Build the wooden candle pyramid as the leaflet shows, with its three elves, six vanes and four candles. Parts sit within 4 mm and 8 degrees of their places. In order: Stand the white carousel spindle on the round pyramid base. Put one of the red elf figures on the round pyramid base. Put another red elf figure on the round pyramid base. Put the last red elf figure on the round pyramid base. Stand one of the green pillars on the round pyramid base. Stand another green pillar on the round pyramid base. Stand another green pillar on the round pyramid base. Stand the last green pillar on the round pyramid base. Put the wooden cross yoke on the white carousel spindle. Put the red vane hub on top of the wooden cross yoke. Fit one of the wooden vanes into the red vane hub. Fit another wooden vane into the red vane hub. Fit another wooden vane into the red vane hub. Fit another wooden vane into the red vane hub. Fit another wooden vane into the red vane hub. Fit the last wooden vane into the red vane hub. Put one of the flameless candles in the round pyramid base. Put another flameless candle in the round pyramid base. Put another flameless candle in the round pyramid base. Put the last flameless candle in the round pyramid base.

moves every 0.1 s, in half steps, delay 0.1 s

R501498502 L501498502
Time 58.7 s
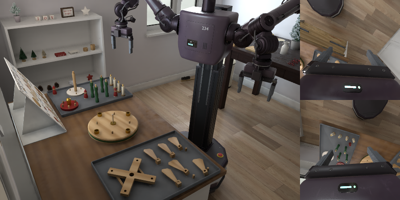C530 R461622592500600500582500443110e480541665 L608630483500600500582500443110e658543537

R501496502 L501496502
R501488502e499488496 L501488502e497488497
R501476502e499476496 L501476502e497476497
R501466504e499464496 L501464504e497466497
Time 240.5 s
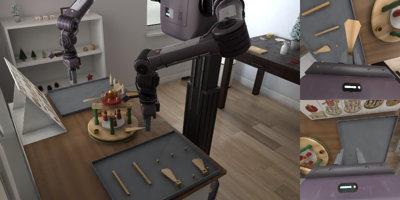C530 R401649547500600500444500583034e433541603 L496655460500600500477500597016e555555432

L458476537500462500500
L458476537500464500500
L458474537500464500500e451494517
L460474535498464501500e447480518
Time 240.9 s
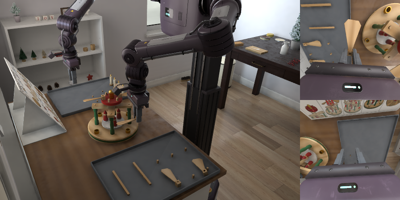C530 R401649547500600500444500583034e433541603 L486650468500600500450500587016e544555435

L458476535498464501500e443482524
L458476537500464500500e445478525
L458474537501464502500e444466528
L460474535501464502500e446470531
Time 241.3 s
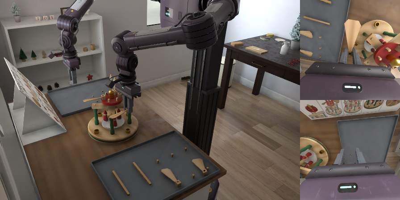C530 R401649547500600500444500583034e433541603 L476645476500600500428500569016e533549440

L460474536500464500500e447474535
L460476536500464500500e448470537
L460478535500464500500e450464538
L461476534500466500500e455468540
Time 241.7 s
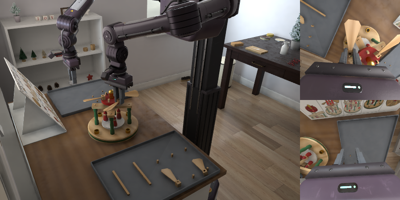C530 R401650547500600500444500583034e433541603 L466640484500600499411500547016e522542448

L463478533500468500500e461478538
L469486527501472502500e470492533
L476492522501478502500
L484500515500484500500
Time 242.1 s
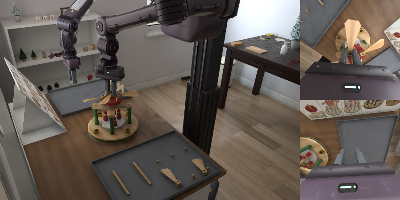C530 R401649547500600500444500583034e433541603 L457636491500600500403500525016e515539455

L493508509500488500500
L498516505
L501518502
L504512499
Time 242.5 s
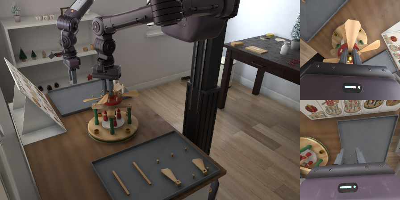C530 R401649547500600500444500583034e433541603 L455638493500600500402500517016e513541456

hold
hold
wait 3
L506498498
hold
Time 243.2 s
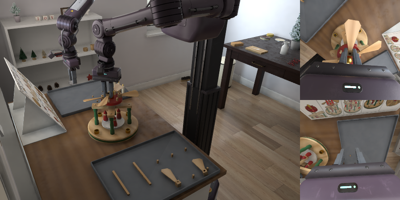C530 R401649547500600500444500583034e433541603 L455640492500600500402500518016e513541457

hold
hold
hold
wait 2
L504502499496500501500
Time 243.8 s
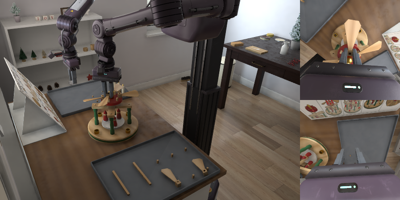C530 R401649547500600500444500583034e433541603 L455640492500600500402500518016e513541456

L504506499492500501500
L502508499490500502500
L502508499491500504500
L504510499
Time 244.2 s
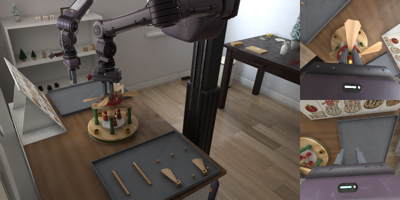C530 R401649547500600500444500583034e433541603 L455641492499600494402500518016e512542458

L504510499
L504508499500500500500
L504508499
L504508500
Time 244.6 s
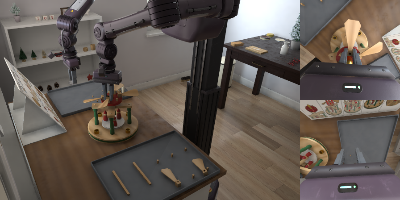C530 R401649547500600500444500583034e433541603 L455644492499600492402500518016e511543459

L504510500500498500500
L504508500
L504506500
hold
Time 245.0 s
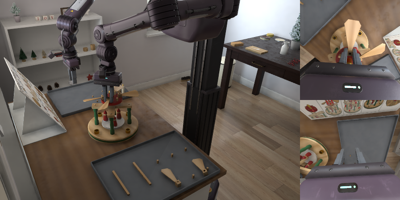C530 R401649547500600500444500583034e433541603 L455646492499600492401500517016e511544459

L504500499
hold
hold
L504498499500500500510
L504498499500500500507
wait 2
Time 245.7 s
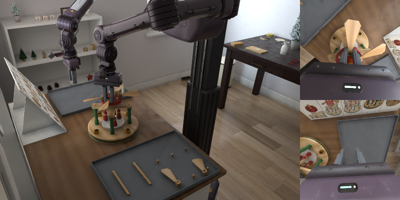C530 R401649547500600500444500583034e433541603 L455646492499600492401500517019e511544459

hold
hold
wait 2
L504476500
L507454497500498500506
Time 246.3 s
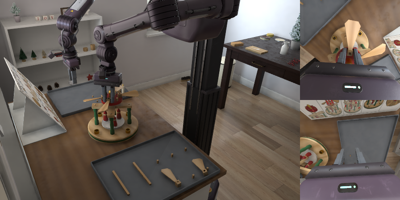C530 R401649547500600500444500583034e433541603 L456644492499600492401500517023e511543459

L523456476502492499500e519466476
L544470453502488499500e535458461
L559496437503484501500e549476449
L566520432502482499500
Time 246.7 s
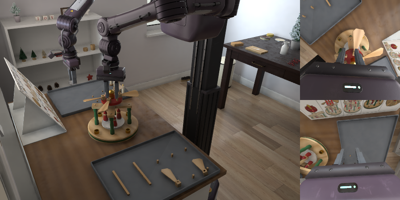C530 R401649547500600500444500583034e433541603 L464638483499600493400500508029e519536450

L566530430502482499500e560524445
L566534430502482499500
L566534432502480499500
L564534433502480499500
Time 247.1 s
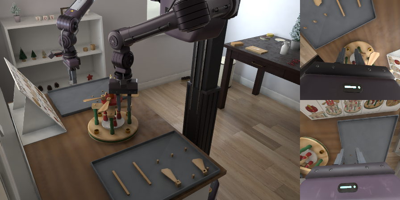C530 R401649547500600500444500583034e433541603 L478646468501600495400500494029e534541439

L564534433503482501500
L566534432503482501500
L566534430500482500500
L566534430500482500500e558508482
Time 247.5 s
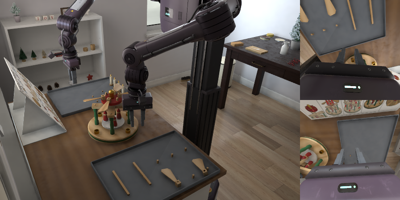C530 R402649547500600500444500583034e433541603 L492653452501600496402500479029e550544432

L562534432503480501500e554504486
L562534432503480501500e558510489
L564532433501482502500e561520492
L564532433501482502500
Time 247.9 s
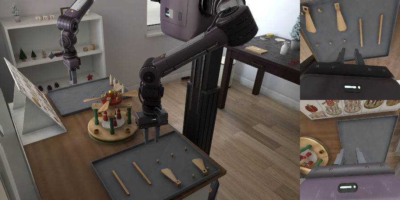C530 R401649547500600500444500583034e433541603 L504660439501600498406500467029e561545430

L564534433503482501500e549524499
L562534434502482499500e548522501
L559534437500482500500
L553532443501484502500
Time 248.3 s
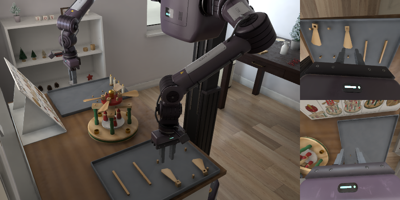C530 R402649547500600500444500583034e433541603 L519668424501600500411500454029e574550429

L542530454501486502500
L534528466500490500500
L519524482
L507520495
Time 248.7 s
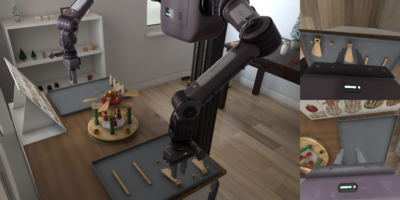C530 R402649546500600500444500583034e433541603 L527676414500600500416500446029e578553430

L503512501
hold
L501498502500498500500
hold
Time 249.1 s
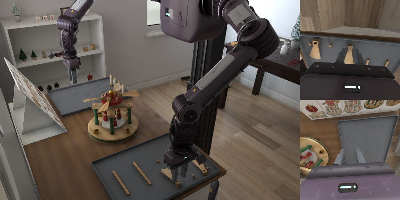C530 R402649547500600500444500583034e433541603 L528678414500600500416500445029e577554430

hold
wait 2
L500496504
hold
hold
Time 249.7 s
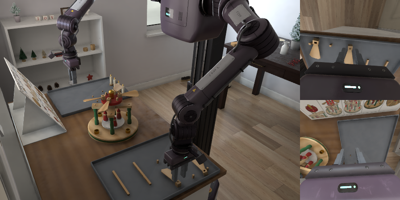C530 R402649547500600500444500583034e433541603 L527678414500600500416501445029e577554430

L501498502
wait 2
L501514502498502501500
L502530499
L503534501
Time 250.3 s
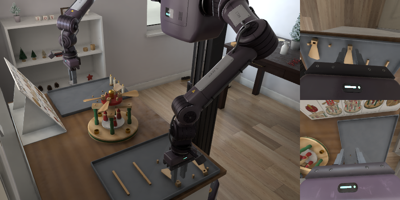C530 R402649547500600500444500583034e433541603 L527681414500600500416500446029e576556430

L501530502
L501522502
L501514504
hold
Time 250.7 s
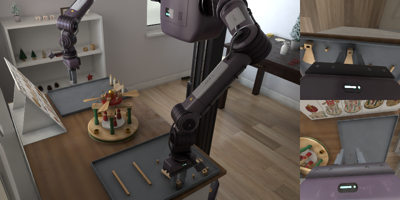C530 R402649546500600500444500583034e433541603 L527687414500600500416500446029e573559431

L501500502
L501498502501502502471
hold
hold
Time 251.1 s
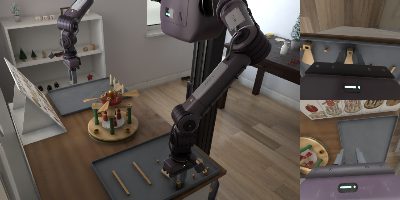C530 R402649547500600500444500583034e433541603 L527687414499600500415500447029e573559431

hold
hold
hold
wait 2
L503478501
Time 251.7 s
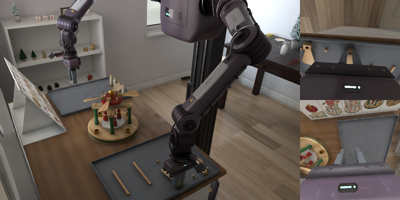C530 R402649547500600500444500583034e433541603 L527687414499600500415500447016e573559431

L503456501
L501440502e515468494
L501430502
L501416502
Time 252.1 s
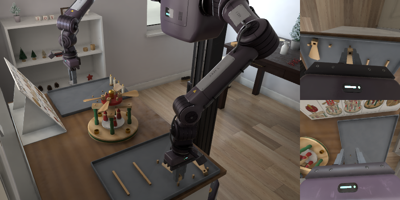C530 R402649547500600500444500583034e433541603 L527675414499600500415499447016e579552430

L498404507499498498500
L486404520
L475412535500498500500
L459430554502496499500
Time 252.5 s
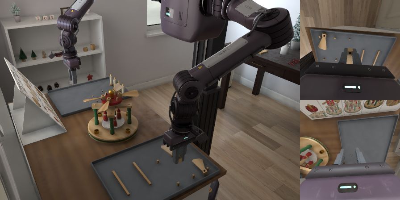C530 R402649547500600500444500583034e433541603 L525657417499600499416499446016e586547431

L446448567501494497500
L441462576499492498500e445488491
L438472579500492500500e435490493
L439476581500494500500e430494495
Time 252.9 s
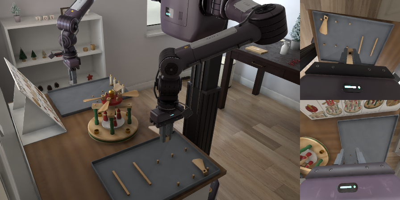C530 R401649547500600500444500583034e433541603 L513646431500600499419499442016e581544430

L439476581500494500500
L439474581500492500500
L439476581502492499500
L440476578503494501500
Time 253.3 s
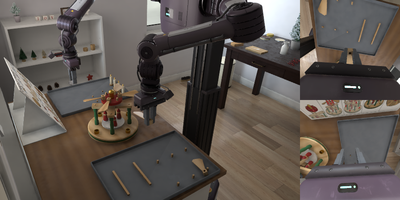C530 R402649547500600500444500583034e433541603 L497640451500600499423500437016e562543430

L440476578501494502500
L438476579500492500500e410490523
L438476579500492500500e404468534
L440476578500494500500e404456545
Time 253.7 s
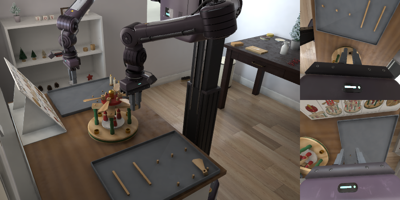C530 R401649547500600500444500583034e433541603 L482635468500600500426500432016e543540435

L440476578500494500500e413464548
L440474578503494501500e417470557
L442474578503492501500e426474558
L441476576500492500500e428486564
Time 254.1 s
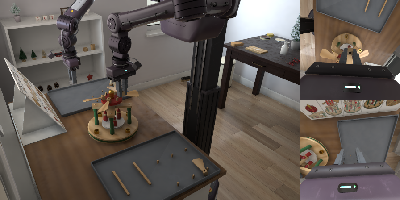C530 R401649547500600500444500583034e433541603 L468630485500600500430500429016e524532446

L442478578500494500500e431484571
L441486576501494502500e438488573
L444498573501494502500e442508573
L457522557500494500500e453524563
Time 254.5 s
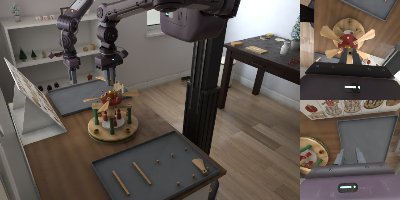C530 R401649547500600500444500583034e433541603 L456627500500600500433500426016e513529458

L472542538
L487546518501498502500
L498540505
L503530501
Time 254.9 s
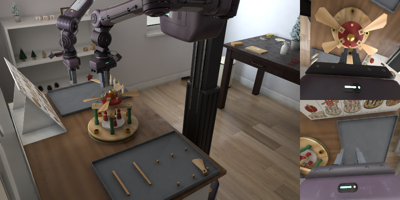C530 R401649547500600500444500583034e433541603 L450637508501600500435500424016e505537469

L504520499
L504510499
hold
hold
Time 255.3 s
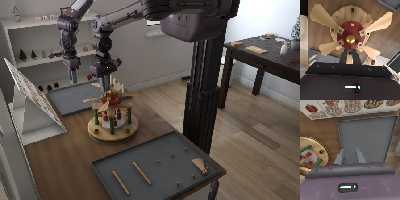C530 R401649547500600500444500583034e433541603 L450640508500600500435500424016e505539469

hold
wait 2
L506500498
hold
L506498498
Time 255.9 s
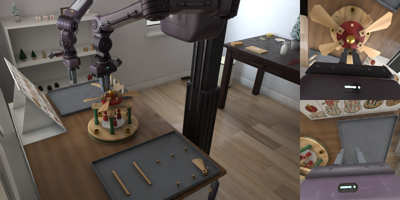C530 R401649547500600500444500583034e433541603 L450640507500600500435500424016e505539469

hold
hold
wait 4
L504502500501500502500
L504506500501498504500
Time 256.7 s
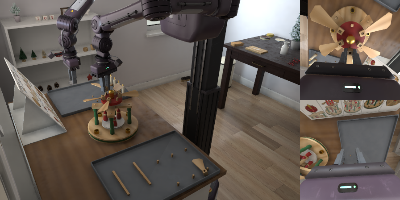C530 R401649547500600500444500583034e433541603 L450640507500600500435500424016e505539469

L504508500504498505500
L503508501
L503510501
L504510500
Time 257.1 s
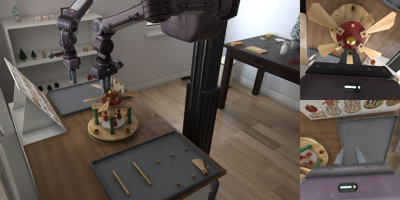C530 R401649547500600500444500583034e433541603 L450643508498600502436500423016e506540467

L504508499
L504508499
L504510499
L504508499
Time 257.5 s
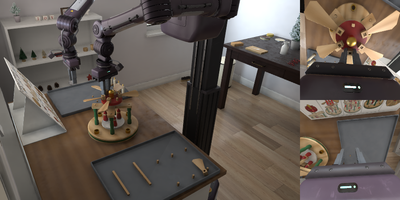C530 R401649547500600500444500583034e433541603 L450645508498600502436500423016e506542467

L504508499
hold
hold
hold
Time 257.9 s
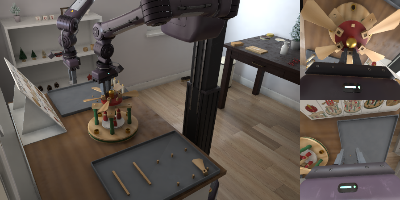C530 R401649547500600500444500583034e433541603 L450646508498600502436500423016e506543468

L504498500500500500510
L504498500500500500507
hold
hold
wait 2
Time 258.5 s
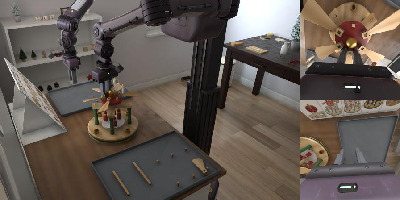C530 R401649547500600500444500583034e433541603 L450646508498600502436500423023e506543468

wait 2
L504476499
L505450496
L518434487500502500500e513458482
L536432476501506497506e523452470
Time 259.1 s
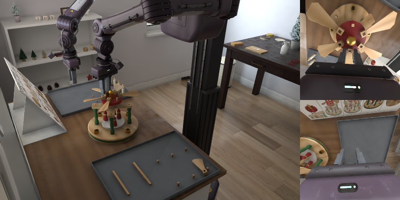C530 R401649547500600500444500583034e433541603 L450639507498600502436500423023e508537465

L556460457502510495500e534468455
L572494443503512492500
L578518436503514490500
L579530438503514490500
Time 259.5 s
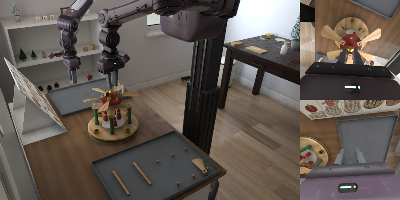C530 R401649547500600500444500583034e433541603 L463633497502600503430504429029e517532453

L578534441503514492500
L578532441502512493500e546504459
L580532440501512491500e543502467
L577532439501514491500e544506468
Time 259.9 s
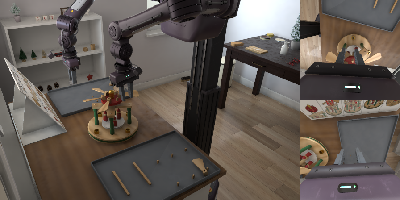C530 R401649547500600500444500583034e433541603 L478640485508600505424509436029e526534445

L577532439502514493500e546506470
L577532439502512493500
L579534438501512491500e548518473
L579534438501514491500e554532473
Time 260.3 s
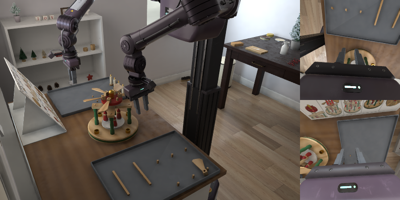C530 R401649547500600500444500583034e433541603 L495647472514599505419514444029e537534438

L577532439499514492500e560538473
L577532439499514492500e556532479
Re499506492 L577532439499514492500e558532482
L575532439499512492500e557536487
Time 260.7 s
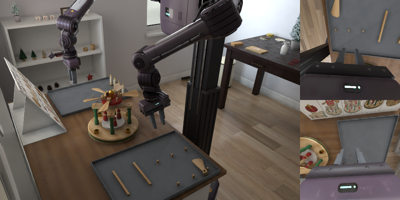C530 R402649547500600500444500583034e433541603 L514655456522597503414521454029e555543431

L575532439499512492500e552526491
L577532439499514492500e549520494
L575532439499514492500e548522497
L575532439499512492500e542520499
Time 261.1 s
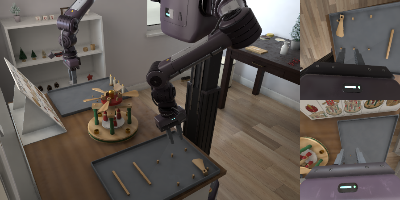C530 R401649547500600500444500583034e433541603 L529662444528596501411526462029e565547430

L572530443499512492500e543520501
L566530447498512494500
L555530458498510494500
L540526470499508496500
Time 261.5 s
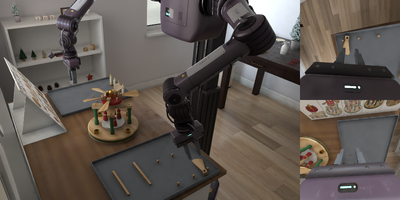C530 R402649547500600500444500583034e433541603 L547670430534594497410532471029e575552430

L521524483e503518503
L511522496e497522503
Le496512501
hold
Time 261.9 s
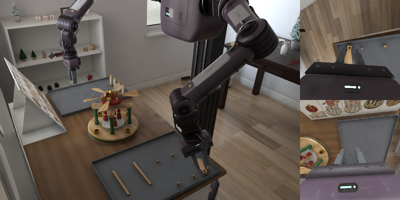C530 R402649547500600500444500583034e433541603 L551676427535594496409533474029e576555430

hold
L501500502
hold
hold
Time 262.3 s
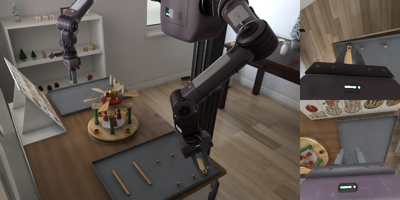C530 R402649547500600500444500583034e433541603 L551676427535594496409532474029e576555430

hold
hold
L500498504
L498498505
L500498504
